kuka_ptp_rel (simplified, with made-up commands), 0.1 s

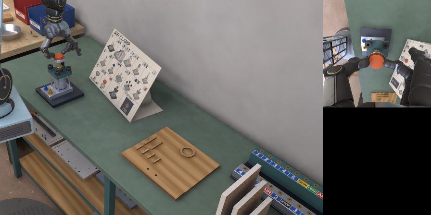R joints -46 11 -8 129 3 39 25, 429 317 223, 1 0 -100, 98 18 1, 34, tips 0 -31 159, 30 94 176, 0 27 160, -30 94 177. Torso joints 567. Camera -99 -1224 1187, 48 63 -61, 84 -54 10

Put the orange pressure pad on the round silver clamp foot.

PTP_REL {A1 0.09, A2 0.28, A3 0.04, A4 0.02, A5 0.07, A6 -0.29, A7 -0.12}
GRIP(19.4)
